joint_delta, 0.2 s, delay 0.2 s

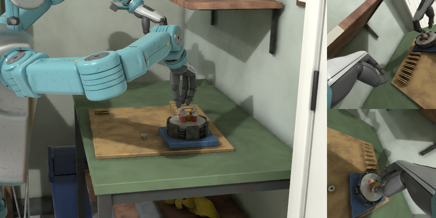R joints 135 73 -105 113 94 -61 12, 546 -303 131, 0 0 -100, 88 48 0, 18, tips 15 30 125, 24 63 125, 7 63 125. L joints 145 26 -111 89 -72 43 -159, 622 25 235, 13 -12 -98, -73 66 -18, 1, tips 16 -35 124, 16 -59 125, 7 -43 74. Torso joints 140. Base. Camera -154 -1614 561, 42 86 -29, 90 -44 1

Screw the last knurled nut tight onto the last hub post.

R523521475518623508293499t500500500i500500500m500500500 L505500500500503501500501t500501500i500500500m500500500 T498 B500500500
